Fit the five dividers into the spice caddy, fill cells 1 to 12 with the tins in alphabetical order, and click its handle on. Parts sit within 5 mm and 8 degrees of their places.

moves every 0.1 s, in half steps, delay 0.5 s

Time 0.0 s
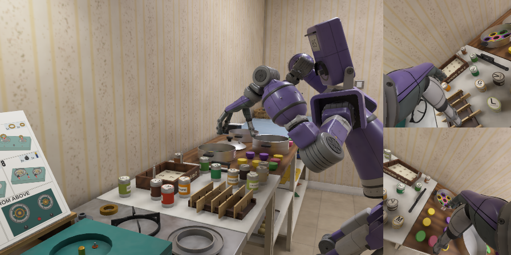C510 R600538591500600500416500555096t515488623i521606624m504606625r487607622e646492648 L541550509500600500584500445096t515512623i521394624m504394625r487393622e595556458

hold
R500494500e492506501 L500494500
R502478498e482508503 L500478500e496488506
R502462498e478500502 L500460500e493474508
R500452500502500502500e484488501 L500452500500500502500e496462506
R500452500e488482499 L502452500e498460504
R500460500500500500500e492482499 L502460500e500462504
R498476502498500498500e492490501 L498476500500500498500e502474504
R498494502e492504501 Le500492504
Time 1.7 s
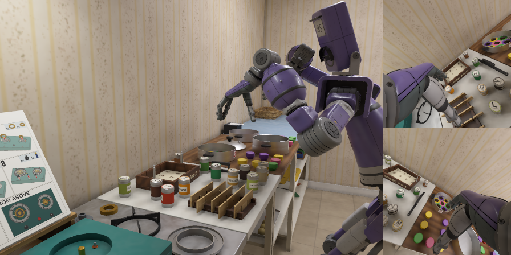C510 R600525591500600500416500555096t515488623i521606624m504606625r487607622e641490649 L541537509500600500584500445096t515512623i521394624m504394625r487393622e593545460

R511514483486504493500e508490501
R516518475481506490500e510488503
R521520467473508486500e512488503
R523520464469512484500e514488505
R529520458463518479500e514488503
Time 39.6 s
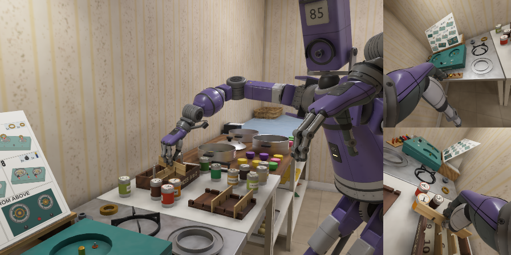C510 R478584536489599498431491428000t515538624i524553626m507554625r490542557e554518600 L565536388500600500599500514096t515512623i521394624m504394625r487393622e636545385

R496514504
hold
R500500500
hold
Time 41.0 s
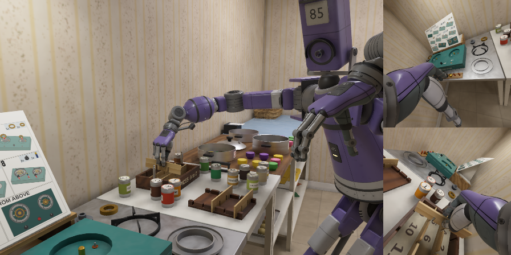C510 R470588542488599494456489411000t515538624i524553626m507554625r490542557e551529595 L565536388500600500599500514096t515512623i521394624m504394625r487393622e636544385

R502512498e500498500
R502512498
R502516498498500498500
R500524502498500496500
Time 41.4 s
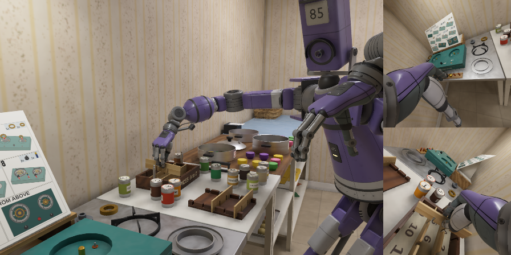C510 R470590542488599496455491411000t515538624i524553626m507554625r490543556e550530594 L565536388500600500599500514096t515512623i521394624m504394625r487393622e636544385

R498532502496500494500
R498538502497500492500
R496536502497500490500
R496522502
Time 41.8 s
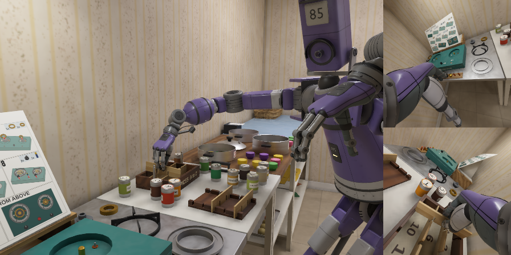C510 R471592541488599496455491411000t515538624i524553626m507554625r490543556e550531594 L565536388500600500599500514096t515512623i521394624m504394625r487393622e636545385

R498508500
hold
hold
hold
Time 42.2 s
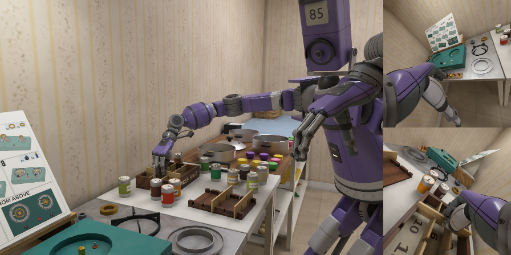C510 R470600542494600493454491412000t515538624i524553626m506554625r490543556e549536589 L565536388500600500599500514096t515512623i521394624m504394625r487393622e636545385

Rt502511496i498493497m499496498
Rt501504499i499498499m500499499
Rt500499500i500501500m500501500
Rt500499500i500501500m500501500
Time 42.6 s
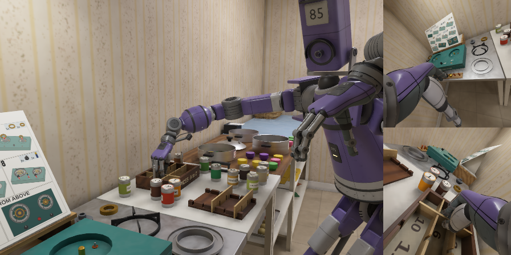C510 R470601542495600493454491412000t515538624i524553626m506554625r490543556e548537588 L565536388500600500599500514096t515512623i521394624m504394625r487393622e636545385

Rt500498500i500502500m500502500
Rt500498500i500502500m500502500
Rt500494500i500507500m500506500r500499502
Ri500507500m500506500r500499505
Rt501497500r500499505
Rr500499505
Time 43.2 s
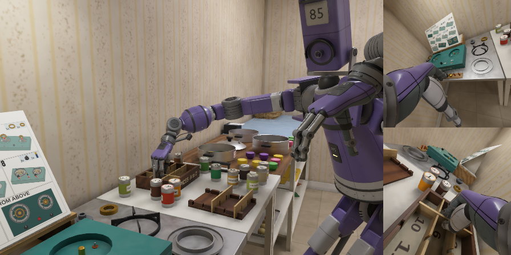C510 R470601542495600493454492412004t514536624i524555626m506556625r490543556e548537588 L565536388500600500599500514096t515512623i521394624m504394625r487393622e636545385

Rr500499505
R500498500r500499504
R500490500r500499503
R502472498500504500500
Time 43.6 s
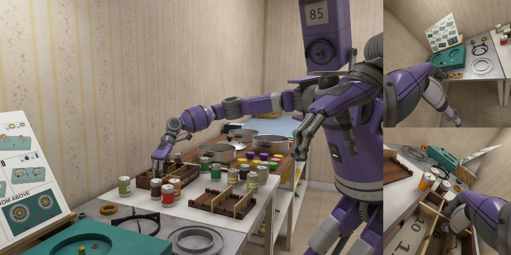C510 R470601542495600493454492412016t515531624i524562626m506562625r490542560e548537588 L565536388500600500599500514096t515512623i521394624m504394625r487393622e636545385

R508456495500510500500
R521458484500522500500e513448539
R534470471502532498500e513436535
R545480463502536498500
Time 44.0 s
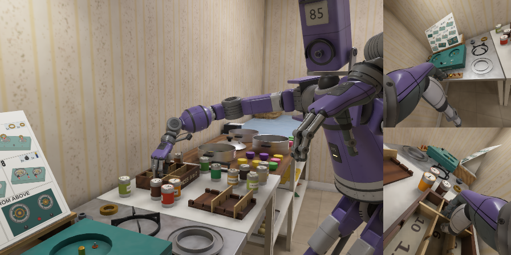C510 R470601542495600493454492412016t515531624i524562626m506562625r490541565e548536589 L565536388500600500599500514096t515512623i521394624m504394625r487393622e636545385

R547484459500538498500
R545492463500534498500
R543496467500532496500e501446488
R543498465500532496500e502486498
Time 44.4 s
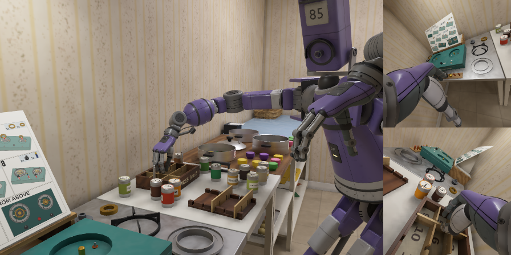C510 R474593538495600495441493420016t515531624i524562626m506562625r490540566e551526596 L565536388500600500599500514096t515512623i521394624m504394625r487393622e636545385

R545498463500536498500e500516504
R543496463500538498500
R543496461500538498500
R545498459500538498500
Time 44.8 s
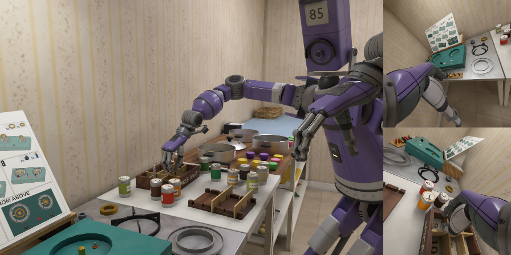C510 R484590530495600497422494437016t515531624i524562626m506562625r490540566e552511595 L565536388500600500599500514096t515512623i521394624m504394625r487393622e636545385

R545498459500538498500
R545500461500538498500
R547502461500538498500e478496450
R547502461500536498500
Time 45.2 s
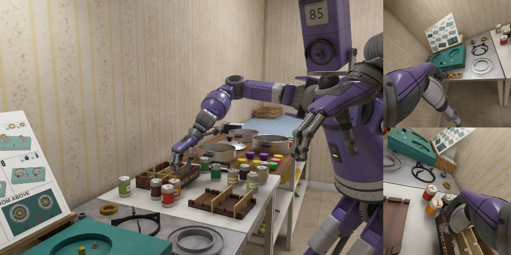C510 R494590522496600499408495460016t515531624i524562626m506562625r490540566e551514595 L565536389500600500599500514096t515512623i521394624m504394625r487393622e636545385

R545502461500536498500
R545506461500536498500
R547506461500536496500
R545506461500536496500
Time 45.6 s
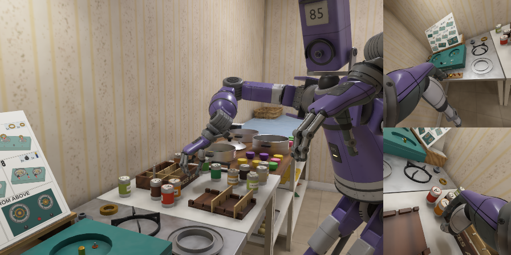C510 R504590514496600500401496489016t515531624i524562626m506562625r490540566e547515586 L565536388500600500599500514096t515512623i521394624m504394625r487393622e636544385

R545506461500536498500e488506423
R545508463500536498500e492500423
R543512465500536498500e495508431
R532516472500528498500e500518444
